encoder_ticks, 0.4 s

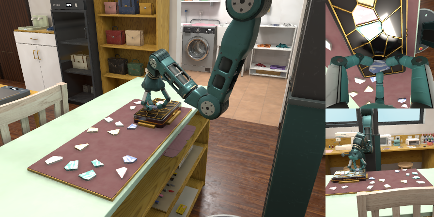R joints 9 8 119 -19 -91 -155, 441 -94 68, 0 0 -100, -76 65 0, 33, tips 0 -26 136, 21 12 136, -21 12 136. Torso joints 648. Base. Camera -40 799 506, 40 -83 -40, -90 -44 0
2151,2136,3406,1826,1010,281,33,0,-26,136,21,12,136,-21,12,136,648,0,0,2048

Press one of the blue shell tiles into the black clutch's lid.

2150,2121,3391,1835,1043,270,18,0,-24,135,19,11,135,-19,11,135,648,0,0,2048
